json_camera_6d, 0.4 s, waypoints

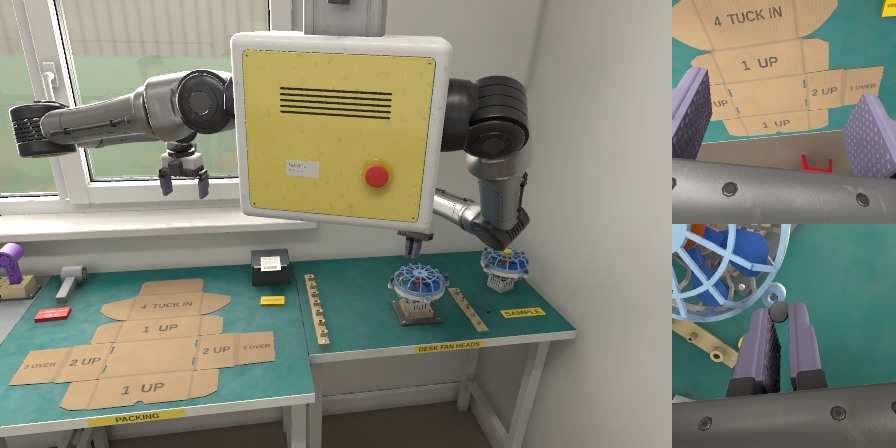R 228 88 1359, -15 98 16, -86 -21 47, 10. L -410 -90 1235, -3 91 41, 99 9 -14, 94. Base. Camera 1540, 3 -91 -41
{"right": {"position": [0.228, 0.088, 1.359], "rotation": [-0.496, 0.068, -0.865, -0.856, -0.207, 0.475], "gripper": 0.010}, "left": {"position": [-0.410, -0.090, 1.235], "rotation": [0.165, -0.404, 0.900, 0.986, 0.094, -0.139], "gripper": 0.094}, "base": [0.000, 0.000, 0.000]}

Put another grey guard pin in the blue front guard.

{"right": {"position": [0.236, 0.102, 1.362], "rotation": [-0.437, -0.107, -0.893, -0.863, -0.228, 0.450], "gripper": 0.007}, "left": {"position": [-0.410, -0.090, 1.235], "rotation": [0.165, -0.403, 0.900, 0.986, 0.094, -0.139], "gripper": 0.094}, "base": [0.000, 0.000, 0.000]}
